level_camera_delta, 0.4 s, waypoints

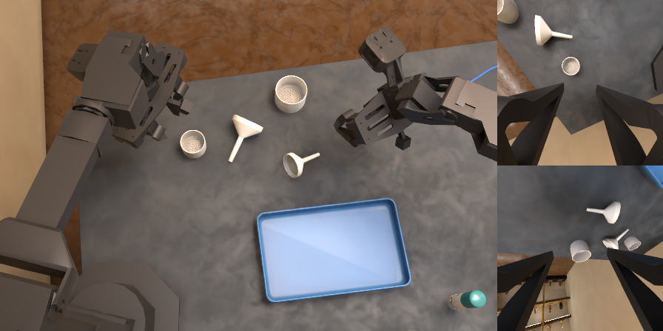R 166 779 334, -44 86 27, -78 -21 -59, 66. L -127 753 312, 9 100 -3, -42 1 -91, 40. Camera 909, 0 95 31, 100 0 0

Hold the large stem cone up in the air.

R466503546534475516500 L543518511491435497491
